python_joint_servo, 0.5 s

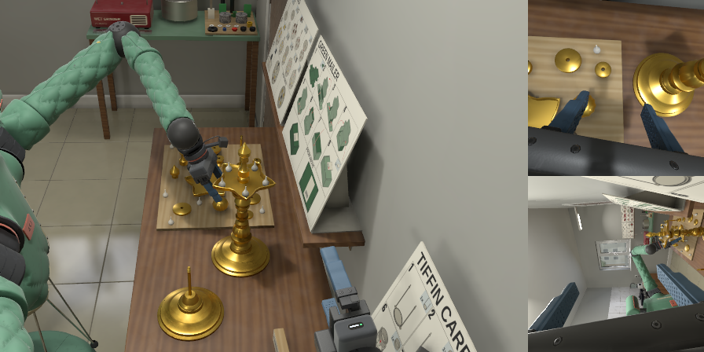R joints 128 79 -98 62 0 98 -160, 625 -750 534, 15 99 7, 17 4 -99, 110. L joints 115 35 -105 124 79 -64 -114, 679 -11 133, 44 -23 -87, -45 -89 0, 74. Torso joints 465. Camera 338 -1176 1087, 31 74 -59, 94 -34 5
right.servo_j([2.228, 1.386, -1.712, 1.088, 0.006, 1.708, -2.793])
right.gripper.move(0.110)
left.servo_j([2.013, 0.617, -1.836, 2.161, 1.383, -1.119, -1.983])
left.gripper.move(0.074)
torso.move(0.465)

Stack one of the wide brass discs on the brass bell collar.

left.servo_j([1.955, 0.653, -1.873, 1.959, 1.468, -1.087, -2.255])
